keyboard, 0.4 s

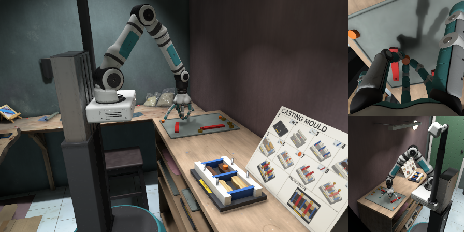R 38 526 1498, 1 100 0, 58 0 -81, 17, tips 0 -18 147, 109 -35 133, 9 13 147, -9 13 147, -106 -35 134. Base. Camera 584, -1 33 94, 100 3 0

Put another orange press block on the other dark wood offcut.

> d17 r29 s109 q1 x4
